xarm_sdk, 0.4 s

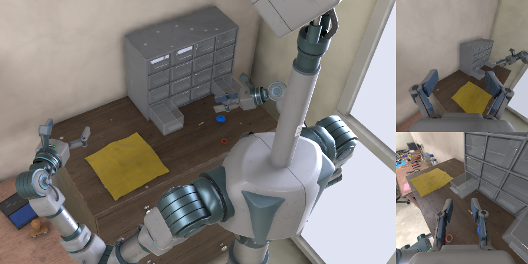R 502 -204 144, 54 75 -39, 80 -60 -3, 40. L 443 351 371, 71 -70 -7, -70 -72 -1, 96. Base. Camera -500 578 1376, 55 -39 -74, -52 -85 5
right.set_servo_cartesian([501.5, -204.5, 144.3, -175.9, -67.3, 49.6])
right.set_gripper_position(353)
left.set_servo_cartesian([443.0, 350.7, 370.8, -169.3, -85.9, -55.1])
left.set_gripper_position(850)
base.move(0.0, 0.0, 0.0)

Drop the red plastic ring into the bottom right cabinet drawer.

right.set_servo_cartesian([470.6, -205.3, 120.4, -174.8, -53.2, 37.7])
left.set_servo_cartesian([443.3, 350.9, 370.7, -169.8, -85.9, -54.5])
base.move(-0.1, 0.1, 0.0)
